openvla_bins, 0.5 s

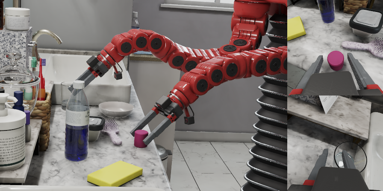R -245 -20 1671, -73 68 -7, -37 -31 87, 36. L -8 119 1401, -70 67 -24, -52 -25 82, 64. Camera 1400, 7 -97 -25

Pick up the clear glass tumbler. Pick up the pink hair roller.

127 127 130 128 128 127 1 126 127 129 127 129 128 115
